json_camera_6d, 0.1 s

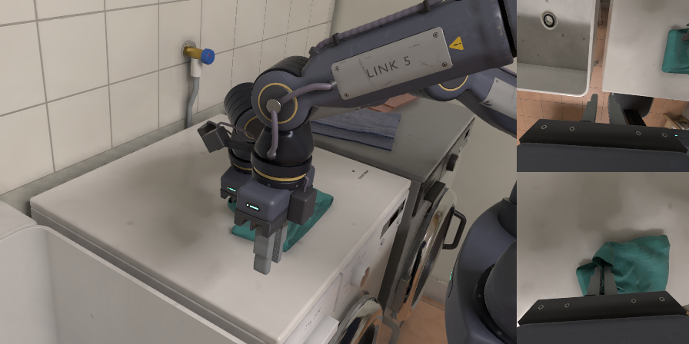R -17 69 889, -2 71 71, 49 -61 63, 5. L 13 110 632, -9 87 48, 51 -37 77, 19. Base. Camera 525, 10 -87 -48
{"right": {"position": [-0.017, 0.069, 0.889], "rotation": [-0.871, -0.361, 0.333, 0.490, -0.607, 0.626], "gripper": 0.005}, "left": {"position": [0.013, 0.110, 0.632], "rotation": [-0.854, -0.319, 0.411, 0.512, -0.371, 0.775], "gripper": 0.019}, "base": [0.000, 0.000, 0.000]}

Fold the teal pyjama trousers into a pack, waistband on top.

{"right": {"position": [-0.018, 0.067, 0.889], "rotation": [-0.873, -0.356, 0.333, 0.486, -0.596, 0.639], "gripper": 0.029}, "left": {"position": [0.013, 0.110, 0.632], "rotation": [-0.854, -0.319, 0.411, 0.512, -0.371, 0.775], "gripper": 0.019}, "base": [0.000, 0.000, 0.000]}
